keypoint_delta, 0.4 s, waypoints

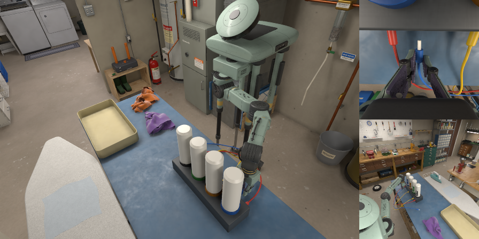R 215 878 539, 0 100 0, -57 0 82, 13. Base. Camera 922, -6 64 77, 100 9 0

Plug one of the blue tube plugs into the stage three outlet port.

R500504497492500509508500487 B500500500
